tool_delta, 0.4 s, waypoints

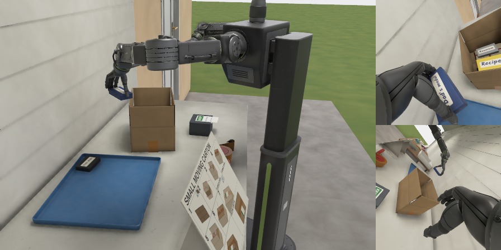R 3 392 1858, -32 93 -20, -46 -33 -82, 70, tips 13 -2 104, 17 80 105, 4 81 105, -10 82 102, -23 82 89. L -272 424 1320, 0 100 1, 62 1 -78, 81, tips 14 19 100, 18 -90 103, 3 -90 106, -10 -89 103, -24 -86 87. Base. Camera 746, 1 40 92, 100 -1 0

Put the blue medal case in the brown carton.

R500500500500500500501t500500500i500500500m500500500r499501500l500501500 L528486508500500501500t496476506i499520503m501517500r501510502l500501501 B500500500
